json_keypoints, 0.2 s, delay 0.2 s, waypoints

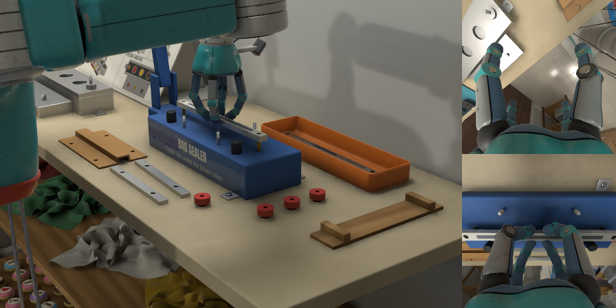R 497 -92 92, -1 0 -100, -77 -64 1, 20, tips 0 -17 122, 17 0 122, 0 17 122, -16 0 123. L 339 337 191, 0 0 -100, 0 -100 0, 126, tips 0 73 123, 73 0 123, 0 -73 123, -73 0 123. Camera -275 -1090 495, 58 73 -35, 78 -63 -2
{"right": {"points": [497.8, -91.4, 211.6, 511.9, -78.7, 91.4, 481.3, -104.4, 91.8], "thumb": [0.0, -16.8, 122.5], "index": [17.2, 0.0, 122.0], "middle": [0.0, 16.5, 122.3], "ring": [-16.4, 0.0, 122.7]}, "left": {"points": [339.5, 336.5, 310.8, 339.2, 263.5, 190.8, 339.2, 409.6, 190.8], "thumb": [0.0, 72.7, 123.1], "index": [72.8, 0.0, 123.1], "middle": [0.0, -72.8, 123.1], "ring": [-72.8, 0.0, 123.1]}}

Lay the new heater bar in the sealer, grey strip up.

{"right": {"points": [497.8, -91.5, 201.6, 506.3, -83.4, 81.5, 486.9, -99.7, 81.7], "thumb": [0.0, -0.8, 113.5], "index": [-3.8, -1.0, 110.0], "middle": [0.0, -5.5, 110.3], "ring": [6.6, -1.0, 108.7]}, "left": {"points": [340.0, 336.2, 310.3, 339.8, 263.2, 190.3, 339.8, 409.3, 190.4]}}
